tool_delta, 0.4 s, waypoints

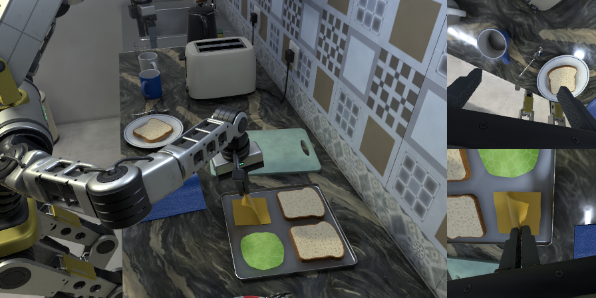R 40 629 653, 16 99 4, -95 16 -27, 4. L -263 455 1211, 0 100 0, 48 0 -88, 110. Base. Camera 718, -1 61 79, 100 1 0

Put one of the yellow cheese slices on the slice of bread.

R432511453514498490499 L500500500 B500500500
